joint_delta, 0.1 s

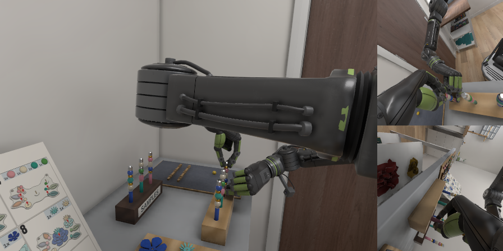R joints 69 -4 -96 41 -18 49 3, 535 216 69, 46 81 -37, -87 50 1, 0, tips 16 35 124, 16 55 126, 7 45 62, -10 43 56, -22 41 51. L joints 91 45 -96 70 127 -71 -72, 541 220 154, 0 0 -100, 0 100 0, 2, tips 16 -38 124, 24 -56 125, 6 -54 125, -10 -43 56, -22 -42 51. Torso joints 473. Base. Camera -65 479 404, 95 -22 -21, -22 -97 3

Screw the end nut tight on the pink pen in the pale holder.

R495497501492500503495499t503515495i503485494m500500500r500500500l501500500 L478395527333507304245498t500488496i499506498m500505498r500500500l501501500 T504 B500500500
